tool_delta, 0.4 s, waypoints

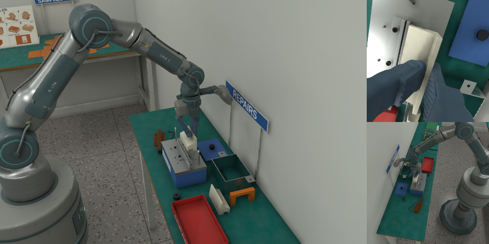R 9 747 1107, 1 100 0, 95 -1 30, 5. Base. Camera 898, -2 53 85, 100 3 0

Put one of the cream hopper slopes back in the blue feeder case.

R501500502500500500495 B500500500
